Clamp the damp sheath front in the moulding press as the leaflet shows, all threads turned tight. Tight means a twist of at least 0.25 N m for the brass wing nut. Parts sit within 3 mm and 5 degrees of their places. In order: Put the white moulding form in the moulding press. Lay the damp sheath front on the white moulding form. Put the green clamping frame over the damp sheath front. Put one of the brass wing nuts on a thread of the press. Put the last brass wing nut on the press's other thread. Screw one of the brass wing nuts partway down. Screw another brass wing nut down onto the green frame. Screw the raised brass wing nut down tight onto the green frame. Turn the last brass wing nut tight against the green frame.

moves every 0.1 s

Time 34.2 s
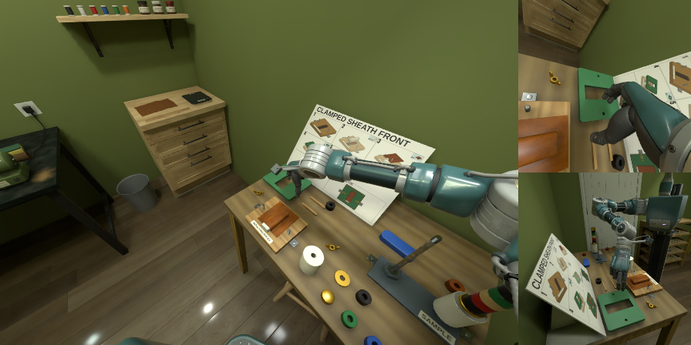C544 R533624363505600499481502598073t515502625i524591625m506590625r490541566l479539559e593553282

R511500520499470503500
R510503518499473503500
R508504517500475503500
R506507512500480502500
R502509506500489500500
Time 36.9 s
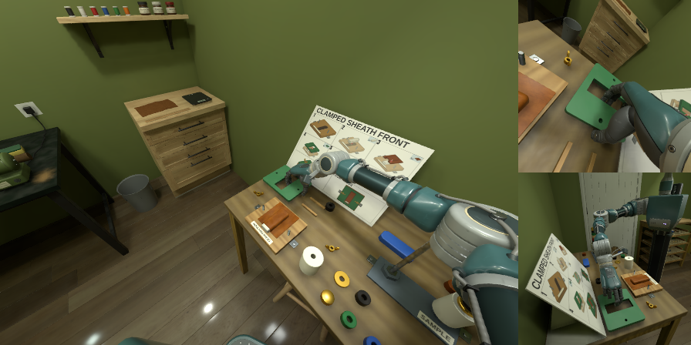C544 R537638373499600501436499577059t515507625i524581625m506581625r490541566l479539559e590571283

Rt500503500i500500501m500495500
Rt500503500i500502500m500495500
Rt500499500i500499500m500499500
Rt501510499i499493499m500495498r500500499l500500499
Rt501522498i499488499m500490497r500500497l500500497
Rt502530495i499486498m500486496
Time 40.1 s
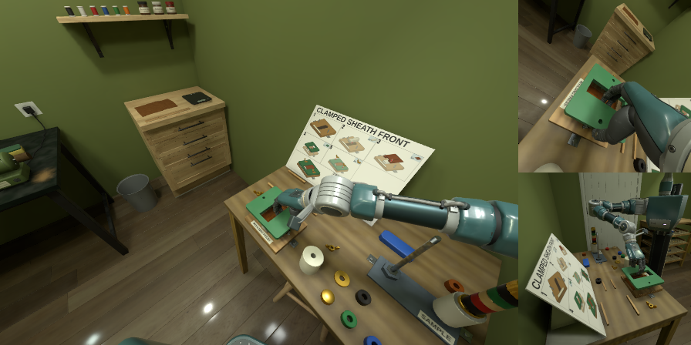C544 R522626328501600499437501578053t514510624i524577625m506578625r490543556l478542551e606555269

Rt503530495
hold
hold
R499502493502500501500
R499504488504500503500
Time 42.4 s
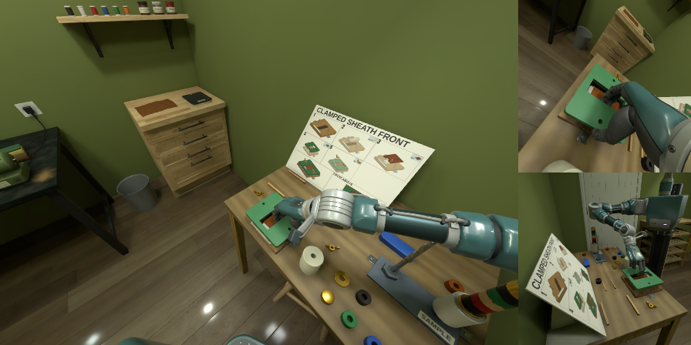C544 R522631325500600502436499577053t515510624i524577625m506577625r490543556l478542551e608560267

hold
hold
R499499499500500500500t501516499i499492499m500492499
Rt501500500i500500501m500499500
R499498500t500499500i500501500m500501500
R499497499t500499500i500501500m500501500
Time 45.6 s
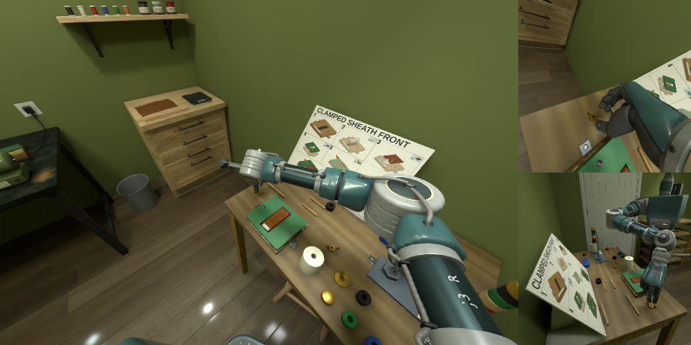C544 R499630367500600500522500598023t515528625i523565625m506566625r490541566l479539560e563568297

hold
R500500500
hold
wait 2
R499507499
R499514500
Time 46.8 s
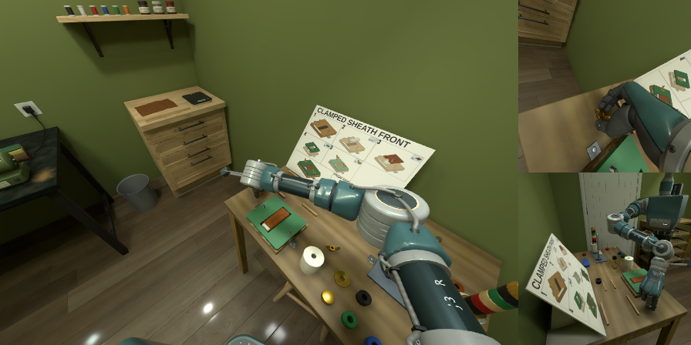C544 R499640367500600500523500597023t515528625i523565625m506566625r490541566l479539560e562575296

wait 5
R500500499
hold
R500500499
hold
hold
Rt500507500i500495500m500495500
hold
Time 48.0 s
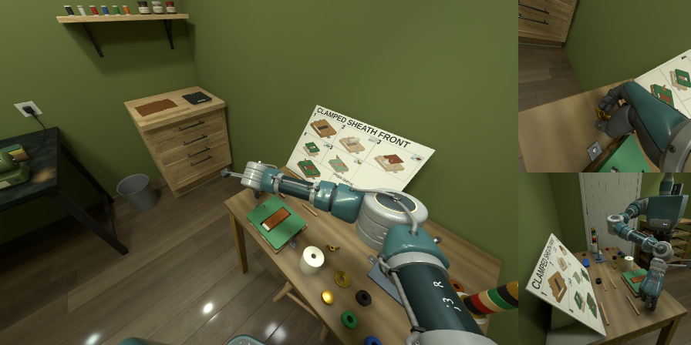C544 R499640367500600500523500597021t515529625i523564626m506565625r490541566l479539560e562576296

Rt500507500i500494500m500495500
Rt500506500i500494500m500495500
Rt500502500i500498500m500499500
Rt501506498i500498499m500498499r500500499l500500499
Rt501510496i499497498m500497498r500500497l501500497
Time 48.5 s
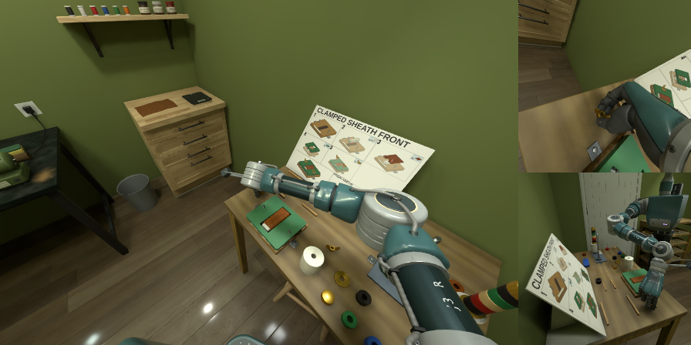C544 R499640367500600500523500597011t515534625i524560626m506561626r490541566l478539559e562576296

Rt501509497
R499492499500497500500t501509497i499494498m500495498r500500497
R499478499500492500500r500500497l501500498
R501463495500484499500l500500498
R503453486500476499500i499495499r500500497l500500498e530473494
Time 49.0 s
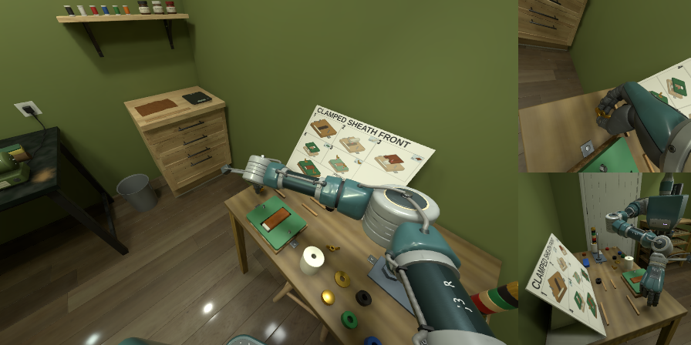C544 R499633367500600500511500599010t515535624i524559625m507560625r490540562l479539555e566572295

R506459471500470500500e542473487
R510474456500468500500t501509498r500501497l500501498
R511494452500472500500
R508508461500479500500
R504516476499487500500
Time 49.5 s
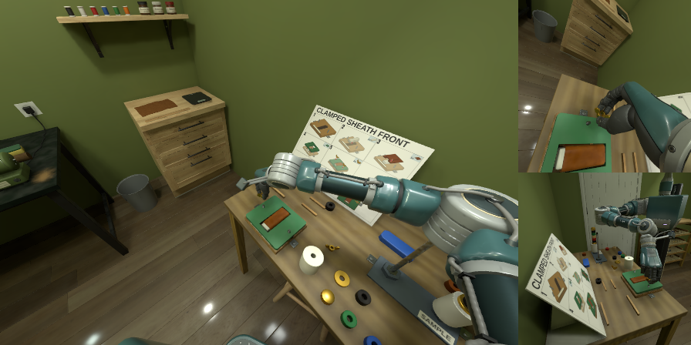C544 R504622348501600501463500593010t515535625i524559626m507560625r490541558l479540553e586565287

R501515490r500501499l500501499
R499510497
R499505499
hold
hold
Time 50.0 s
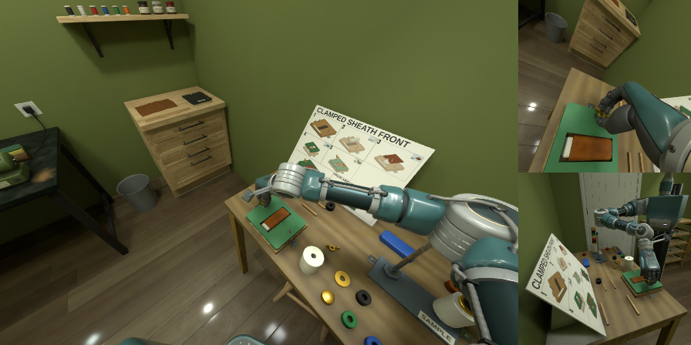C544 R504627346501600500459500591010t515535625i524559626m507560625r490542558l478541552e588568285

R499500500
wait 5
R498500499
hold
hold
hold
R498504500500500502500
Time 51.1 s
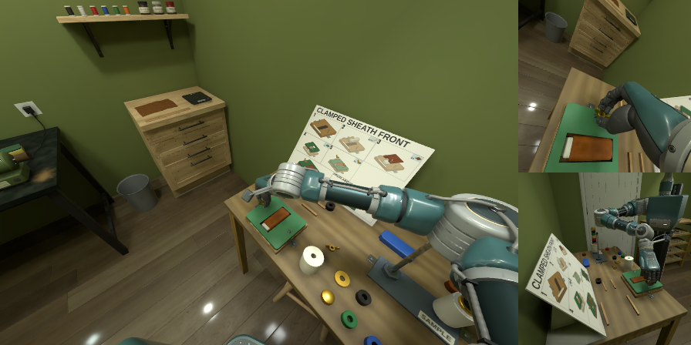C544 R504627346501600500459501591010t515535625i524559626m507560625r490542558l478541552e588568285

R498508500500500503500
R499509499500500503500
R499507499
R499504499
R499503500
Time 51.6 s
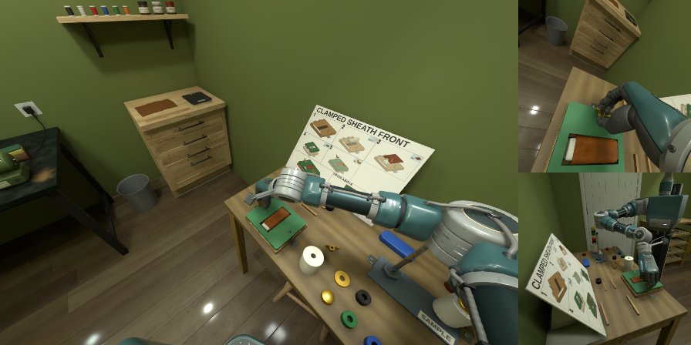C544 R504631346497600500459499591010t515535625i524559626m507560625r490542558l478541552e588572284

hold
R498500499
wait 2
Rt501505499i500498499m500498499
R498499499t501500500i500501500m500499500
R498498499t500499500m500501500
R499496499t500498500i500502500m500502500
R499487499500501499500t500498500i500502500m500502500
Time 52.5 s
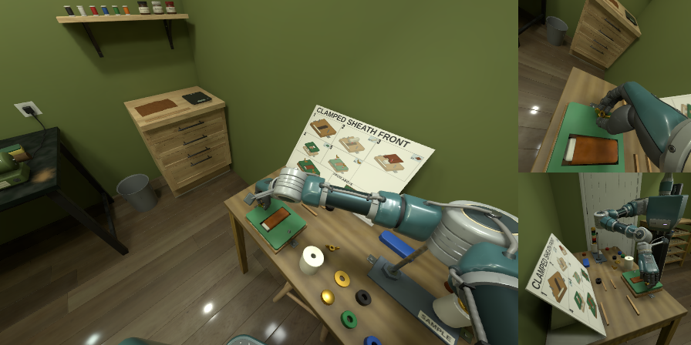C544 R504630346497600500459499591013t515533625i524560626m506562626r490542558l478541552e588571284

R501477498500504499500t500497500i500503500m500503500e502485501
R512474491500510499500t500495500i500505500m500505500r500499502l500499502e510483495
R526477482500517499500m500503500r500497503l500499504e519487487
R540482474500522499500r500499506l500499503e527490479
R547486469500524499500e531493473
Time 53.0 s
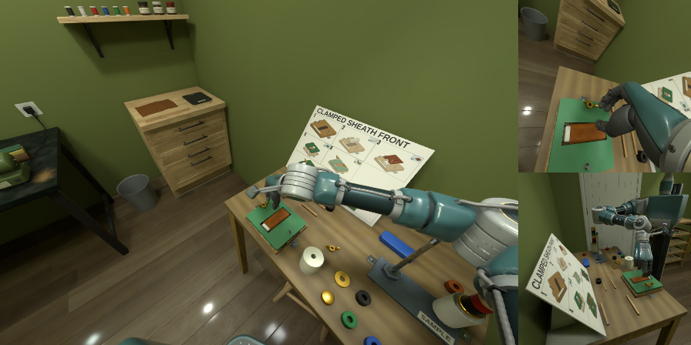C544 R514620339498600500480499598023t515528625i524566626m507566626r490540561l478540555e596565280

R550491466499524499500l501500502e532494469
R551496465499522499500r500500502e531497465
R551503465499519498500r500500502e531500461
R551509466499515498500l500500502e530504456
R549518467499510499500r500500501e529505450
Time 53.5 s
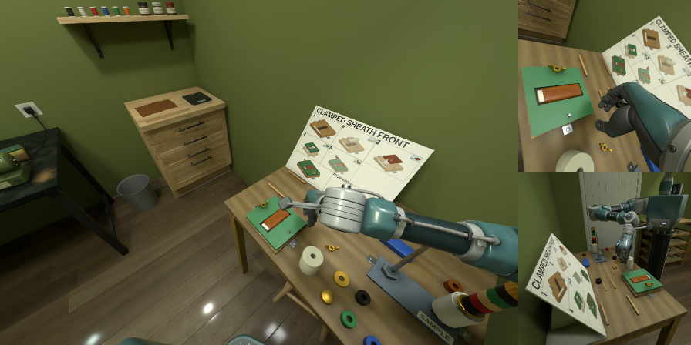C544 R540619322500600500516500599023t515527625i524566626m507566626r490541565l479540557e612564261

R544523470
R535523476500502499500l500500501
R525519482
R513513490l500499501
R504509496
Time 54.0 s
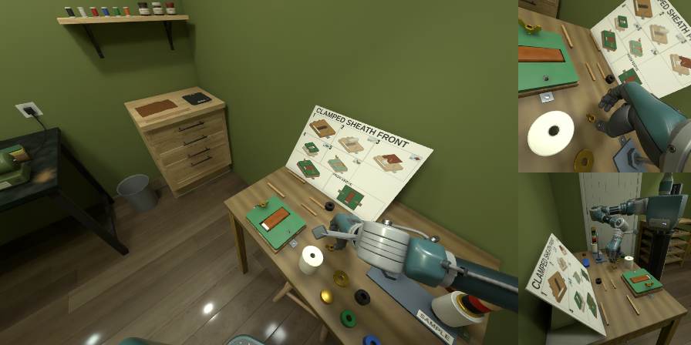C544 R557629311500600500521500598023t515527625i524566626m507566626r490540566l478540559e620568241

R500505500
hold
Rl501500500
R498500499
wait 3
R498506499
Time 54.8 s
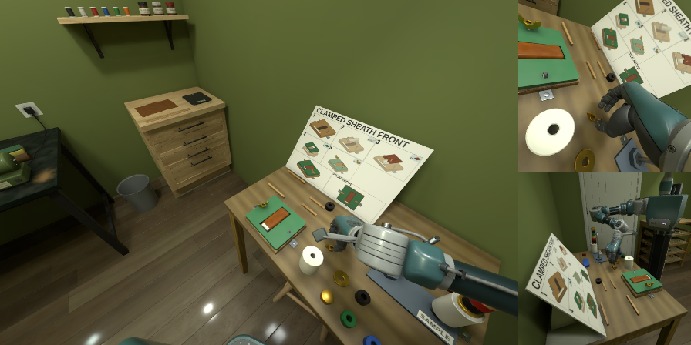C544 R557631311500600500520500598023t515527625i524566626m507566626r490540566l479539560e620568241

R498514499
R498519500
R499519500
R499516500
R499513499500500500500e499504500
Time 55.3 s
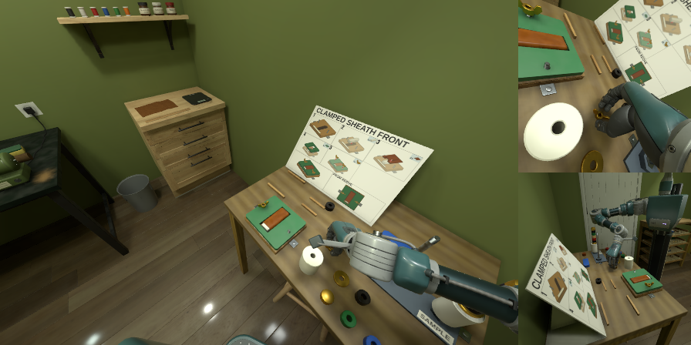C544 R557639311500600500521500598024t515527625i524566626m507566626r490540566l479539560e619573241

R499507499
hold
hold
Rt500506500i500496500m500496500
Rt500508500i500494500m500494500
Rt500508499i500494499m500494499
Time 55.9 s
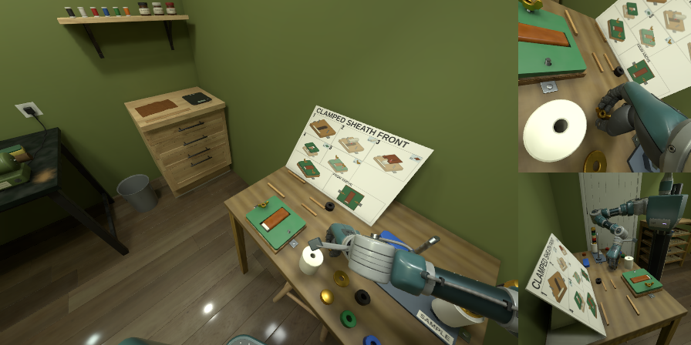C544 R557641311500600500520500598017t515531625i524563626m507563626r490540566l479539560e619573241

Rt500508499i500494499m500494499
Rt500502499i500494500m500499499
Rt501504499i499500500m500498499
Rt501508497i499499499m499496498r500500498l500500498
Rr500500497l500500497
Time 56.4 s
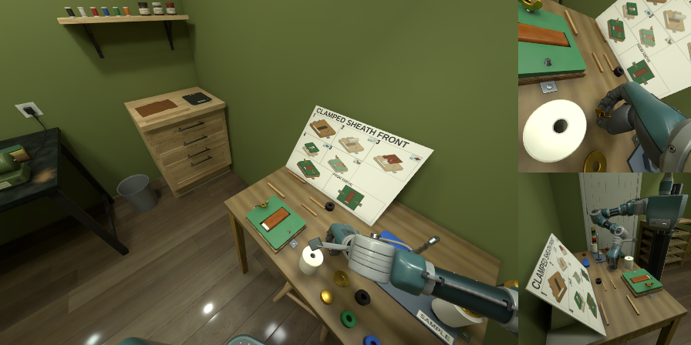C544 R557641311500600500520500598011t515534625i524560625m506561625r490540565l479539559e619573241

R499498500t501506498m500497499
R498486500t500505499r500500497l500500497
R498470500500499500500i499497499l500501498
R499453499500498500500r500501498
R499441499500497500500e506468493
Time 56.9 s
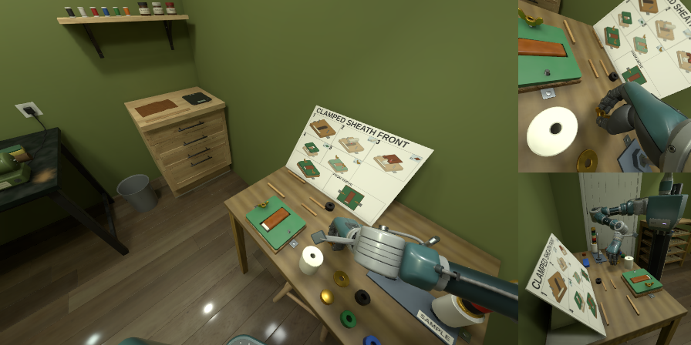C544 R557630311500600500519500598011t515534625i524560625m507561626r490541561l479540555e620568240

R499434499500496500500
R498433500500497500500t500507498r500501498l500501499
R493435501500497500500m500496498l500501498
R485439504499496500500t500508497i500497499r499501498e496470511
R468453510499496500500t501508498e487472532
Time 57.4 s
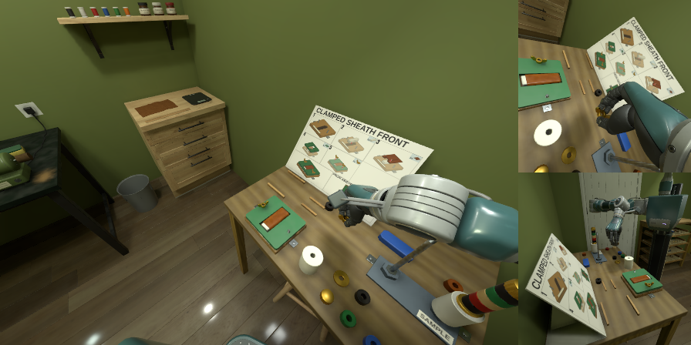C544 R554597312500600500513500599010t515535624i524560625m507561625r490542559l478541553e620552241

R451471515500496500500r500500499l500500499e477477550
R440493518500496500500t501507498r500500499e469488560
R440509518500496500500e467497557
R451531514500496500500e471514546
R466548510500496500500e480525531
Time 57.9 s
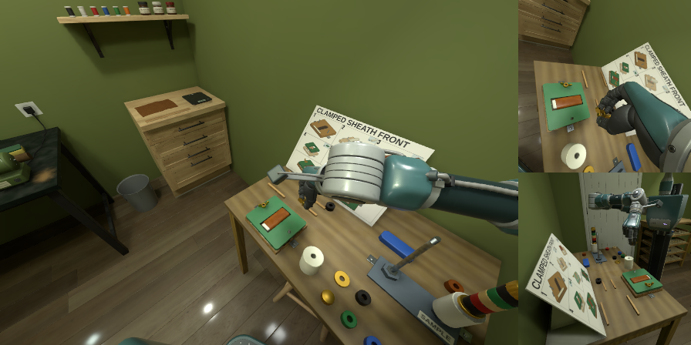C544 R528595320500600499506501600010t515535624i524560625m507561625r490542558l478541553e606547268

R483560504500497501500e491535515
R494562501501497501500
R499556499
R499544499500499500500e500525499
R499528499500499500500
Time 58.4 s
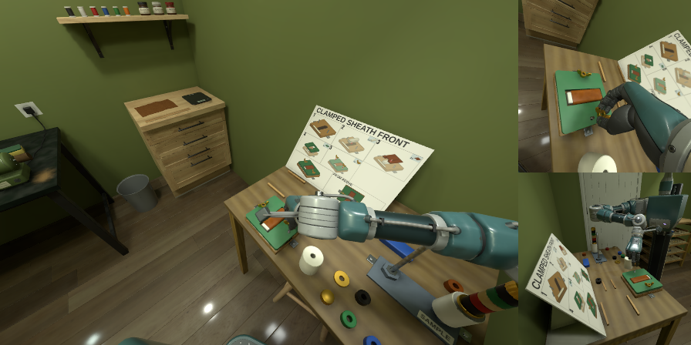C544 R524624321499600499502501600010t515535624i524560625m507561625r490542558l478541553e603564272

R499515500
R500506500
R499502500
hold
hold
R499500499
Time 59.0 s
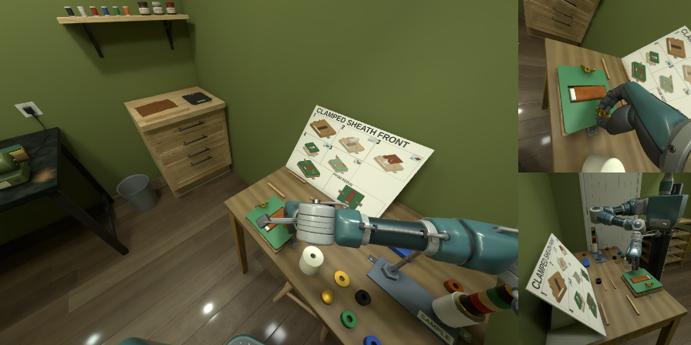C544 R524628321499600499501501600010t515535624i524560625m507561625r490542558l478541553e603566272

hold
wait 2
R499504498502500499500
R500507497504500499500
R499509497
R499507499
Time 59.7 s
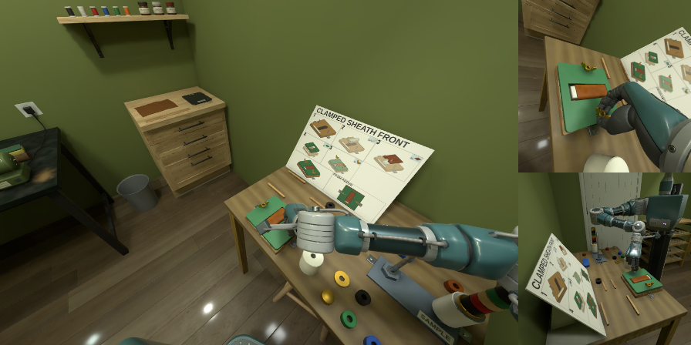C544 R524630321500600503501497600010t515535624i524560625m507561625r490542558l478541553e603569271

hold
R499502499
hold
R499500499
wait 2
R499499499t500503499i499498499m500497499
Rt501500500i500499500m500499500
R499498499t500499500i500501500m500501500
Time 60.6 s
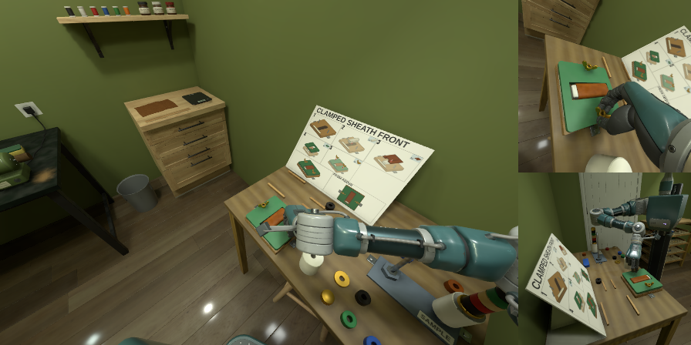C544 R524632321500600503501497600012t515535624i524561625m507562626r490542558l478541553e603569271

R499497499500499500500t500498500i500502500m500502500
R499494499501492500500t500498500i500502500m500502500
R499492499503484501500t500497500i500503500m500502500
R499489499504475502500t500495500i500503500m500503500r500500501l500500501e518484479
R500488499504468502500m500501500r500500502l501498503e520480475
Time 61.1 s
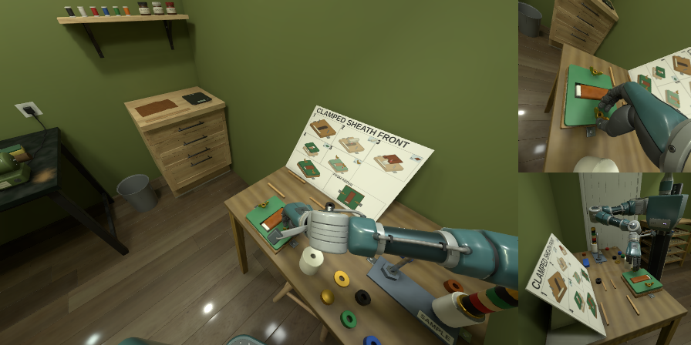C544 R524628321497600506474493596020t515530624i524565625m507566626r490542558l478541553e608566266

R500486499504463503500e518474475
R500486499504463504500r500497504l500499502
R500487500503470504500t500499500r500498504l500500502
R499491500502478503500e501466496
R499492500501482503500r500500502l501500502
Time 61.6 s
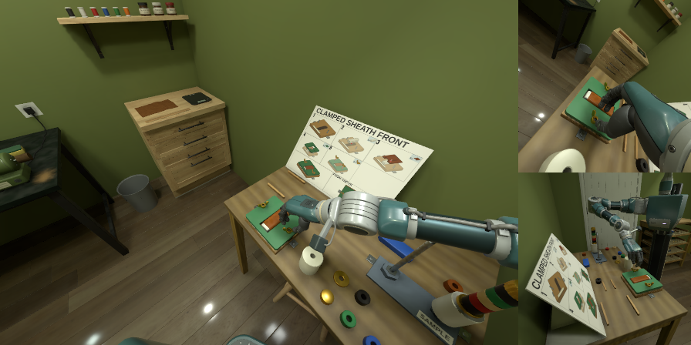C544 R524622321488599507430486570022t515528624i524565625m507566626r490540563l478539557e613551259

R499492501501482502500r500500502e494474503
R500493501501482502500r500500502l500500502e500497499
R499494501501482502500l500500502e506523496
R500494500501481503500e508537494
R500494499501480503500e505539496
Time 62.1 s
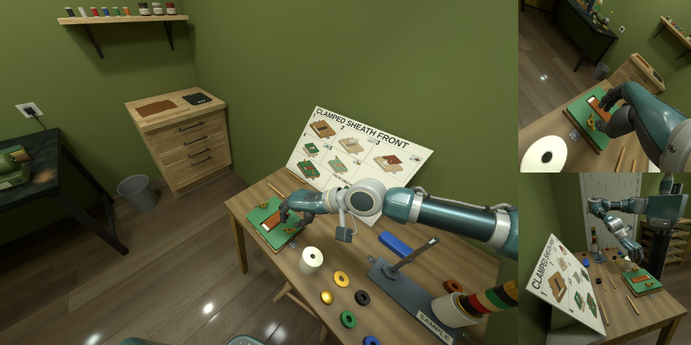C544 R524619321481598504412481543022t515528624i524565625m507566626r490540565l478539559e613553258

R500494501500475503500e498538504
R499494504500469504500e490534515
R499502507500470505500e485527521
R499515507499476504500
R499518503499486502500
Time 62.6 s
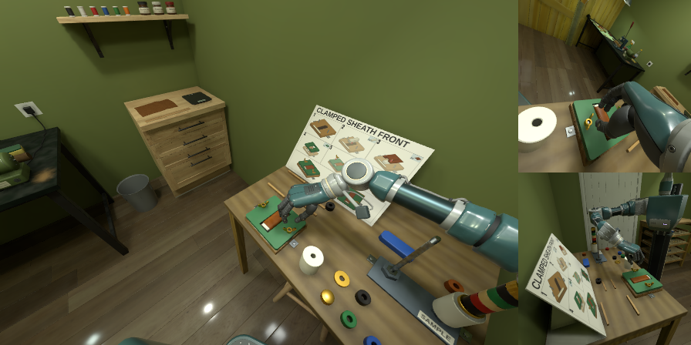C544 R524620324475596493403474500022t515528624i524565625m507566626r490540566l478539559e608568265

R499514500500494501500
R499507499
R499504499
hold
hold
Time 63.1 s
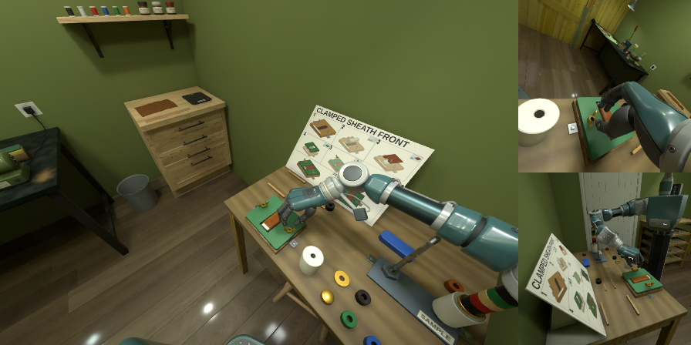C544 R524623324474596492404474498022t515528624i524565625m507566626r490540566l478539559e607571266

hold
Rt502501500i500503501m499500500
Rt522507499i501515502m500510503r500499503
Rt544528488i502547494m500534504r499504527l500499510
Rt548547472i502561482m499565493r495540553l494515537
Rt528558459i501557473m498572476r493593536l483556541
Rt501552459i500533478m498548477r493599504l480578518
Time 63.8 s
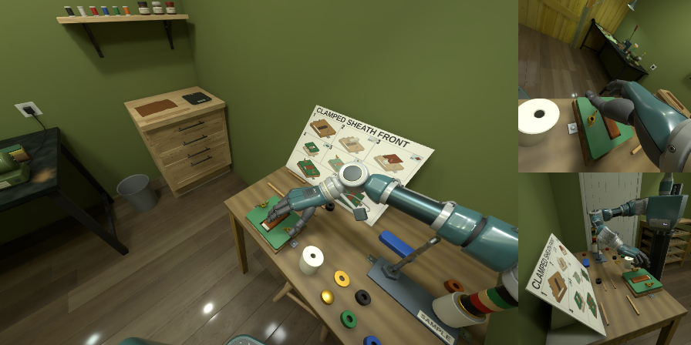C544 R524623324474596492403474498042t569571600i526627612m506628622r486577619l474554597e607571266

Rt487532475m498521485r497567479l483565492
Rt491512490i499502498r500518488l495531484
Rt498497504i495484514m499485510l500509492
Rt496482511i491452527m499440519r502463519l503488508
Rt485468513i491422524m501405491r505418506l510447513
